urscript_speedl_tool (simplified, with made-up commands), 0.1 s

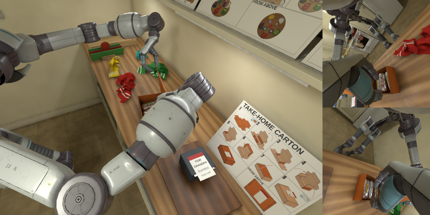R 50 571 557, 17 88 44, -97 8 22, 32, tips 21 32 153, 30 84 154, 6 85 154. L -41 571 924, 37 87 -32, 77 -9 64, 32, tips 21 -32 153, 30 -84 154, 6 -85 155. Base. Camera 1659, 1 70 71, 100 -2 0

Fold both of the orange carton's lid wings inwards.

right: speedl(in_tool([-0.011, 0.002, 0.139, 0.01, 0.07, -0.03]), a=5)
right: rq_move(186)
right: set_thumb([0.000, 0.000, 0.000])
right: set_index([0.000, 0.000, 0.000])
right: set_middle([0.000, 0.000, 0.000])
left: speedl(in_tool([0.004, -0.002, 0.143, -0.02, 0.13, -0.08]), a=5)
left: rq_move(186)
left: set_thumb([0.000, 0.000, 0.000])
left: set_index([0.000, 0.000, 0.000])
left: set_middle([0.000, 0.000, 0.000])
set_base([0.000, 0.000, 0.00])
